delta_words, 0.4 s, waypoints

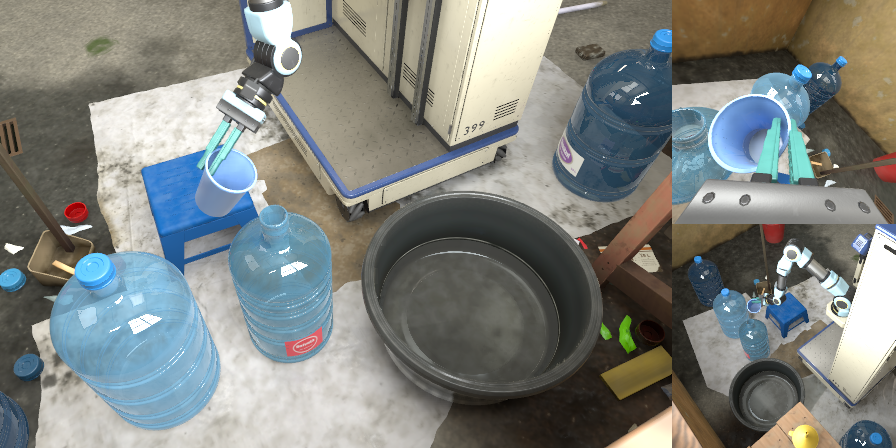R -242 705 679, -54 53 -66, -84 -39 38, 10. Camera 1241, -1 79 61, 100 1 0

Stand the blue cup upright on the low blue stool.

R left 43 down 54 away 88 tipnear 6 cw 11 tipright 23 close 3
